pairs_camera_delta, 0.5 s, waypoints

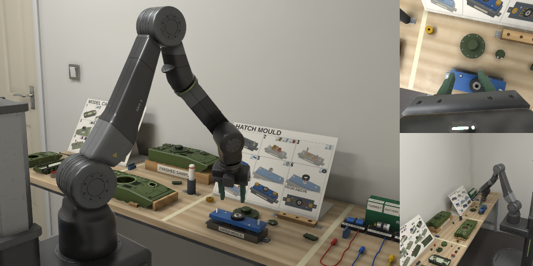R 105 205 1320, 9 84 54, 95 9 -30, 55. Base. Camera 593, 2 -97 -22

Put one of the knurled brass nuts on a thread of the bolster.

position x=-59 y=-28 z=+173 rotation rx=-16.9 ry=-23.6 rz=-3.1 grip=-10 | base forward=+0 left=+0 turn_left=+0.0
